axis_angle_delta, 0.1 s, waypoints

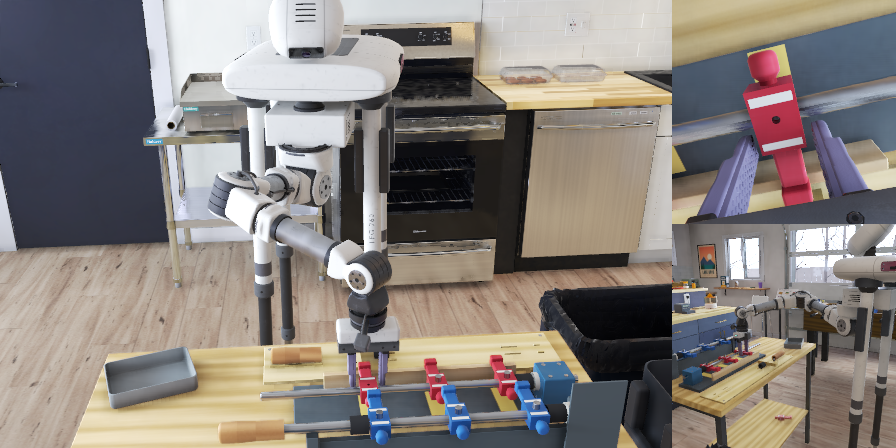R 780 204 884, 0 -1 -100, 21 -98 1, 44. Base. Camera 1898 308 1670, -91 -13 -39, -13 99 -2

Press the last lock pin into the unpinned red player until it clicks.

position: -0.3 -0.2 1.6; rotation: 0.51 0.84 0.19 0.7
base: 0.0 0.0 0.1
